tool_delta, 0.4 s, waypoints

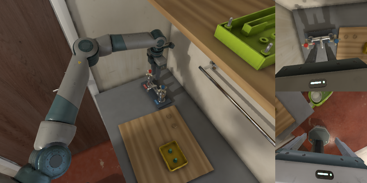R -136 629 -161, 0 100 0, -36 0 -93, 128. L 70 769 706, 0 100 0, 47 0 -89, 34. Camera 956, -4 79 61, 100 5 0

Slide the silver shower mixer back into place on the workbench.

R500500500500500500500 L500499618500500499500
